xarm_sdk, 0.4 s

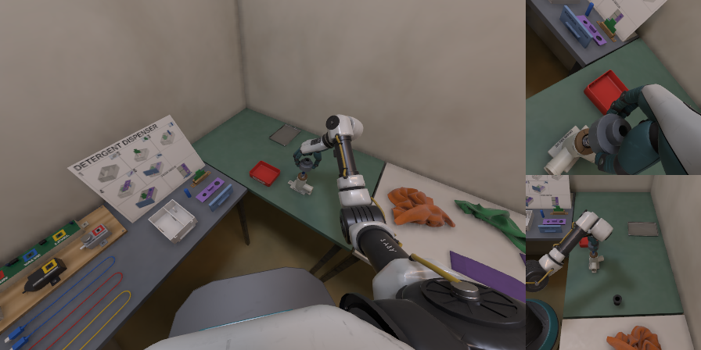R 547 -289 169, 0 0 -100, 47 88 0, 48, tips 15 14 124, 24 77 125, 7 78 125, -10 42 56, -22 41 51. Base. Camera 70 -18 719, 63 -11 -77, -17 -98 0
arm.set_servo_cartesian([547.3, -289.2, 169.3, 180.0, 0.3, 151.7])
arm.set_gripper_position(428)
arm.move_thumb(15.1, 14.4, 124.3)
arm.move_index(24.2, 77.1, 125.2)
arm.move_middle(6.8, 78.3, 125.3)
arm.move_ring(-10.4, 42.1, 55.9)
arm.move_little(-22.0, 41.2, 51.1)
base.move(0.0, 0.0, 0.0)

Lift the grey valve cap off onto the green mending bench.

arm.set_servo_cartesian([569.5, -321.6, 171.4, 179.9, 0.0, 133.7])
arm.set_gripper_position(299)
arm.move_thumb(16.4, 36.8, 120.1)
arm.move_index(22.8, 66.0, 123.3)
arm.move_middle(6.4, 65.7, 122.2)
arm.move_ring(-10.7, 42.3, 55.7)
arm.move_little(-21.5, 41.2, 51.0)
base.move(-0.1, 0.0, 0.0)
